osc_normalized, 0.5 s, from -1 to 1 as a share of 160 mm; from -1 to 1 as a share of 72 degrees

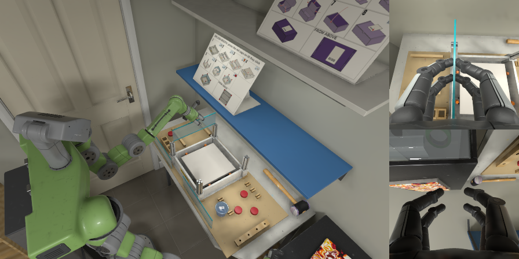R 642 -534 158, 87 0 -50, 0 100 0, 37, tips 18 -27 146, 18 27 146, -18 27 146, -18 -27 147. L 740 289 279, 64 0 -77, 1 -100 0, 0, tips 19 7 146, 18 -6 146, -18 -6 146, -18 7 146. Base. Camera 169 -606 1240, 36 61 -70, 86 -51 0

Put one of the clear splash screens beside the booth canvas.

[0.000, 0.000, 0.000, 0.000, 0.000, 0.000, 0.41, 0.000, 0.000, 0.000, 0.000, 0.000, 0.000, 0.000, 0.000, 0.000, 0.000, 0.000, 0.000, -0.018, -0.002, -0.094, 0.002, 0.003, -0.003, 0.99, 0.000, 0.000, 0.000, 0.000, 0.000, 0.000, 0.000, 0.000, 0.000, 0.000, 0.000, 0.000, 0.000, 0.000, 0.000]
